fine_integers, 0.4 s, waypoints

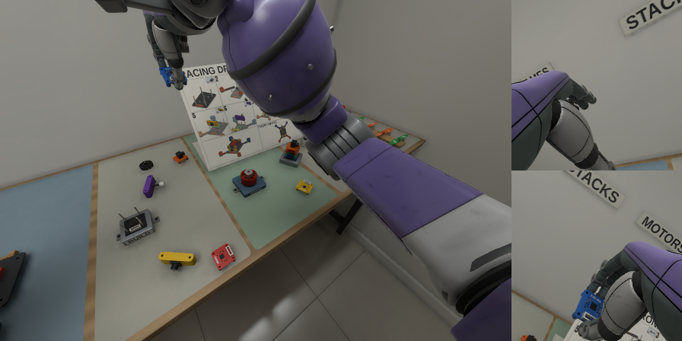R 592 14 301, 46 16 -88, 84 24 48, 36, tips 15 14 124, 24 65 126, 7 65 126, -10 41 59. L 538 321 371, 46 13 -88, -74 -49 -47, 96, tips 15 12 123, 21 -106 124, 4 -106 125, -13 -107 122. Base. Head -18 43. Camera 195 -25 381, 70 -23 -68, -31 -95 0
59159,1380,30125,16775,22410,6004,3617,1465,1402,12442,2440,6518,12568,651,6520,12561,-1015,4131,5936,53795,32139,37134,-23900,13430,-4969,9600,1503,1200,12308,2110,-10566,12423,396,-10620,12530,-1255,-10690,12154,0,0,0,-3139,7512

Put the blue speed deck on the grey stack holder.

52576,11750,19121,17433,23083,7073,2142,1562,2196,12411,2391,6188,12484,635,6260,12458,-1014,4138,5938,53792,32123,37116,-23898,13429,-4969,9600,1500,1196,12309,2112,-10563,12425,396,-10617,12531,-1257,-10692,12153,3,1,0,-3116,7504
